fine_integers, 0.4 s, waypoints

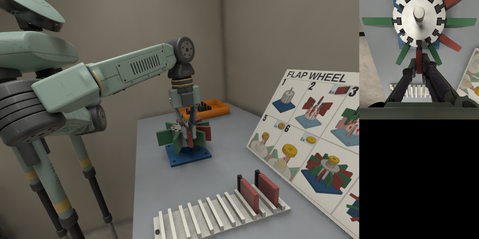R 572 -195 121, 0 -1 -100, 100 0 0, 11. Base. Camera 464 -685 349, 16 93 -34, 97 -22 -14
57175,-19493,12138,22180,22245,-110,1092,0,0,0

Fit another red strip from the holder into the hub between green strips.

57183,-19487,11060,22180,22236,-105,10,9,9,3
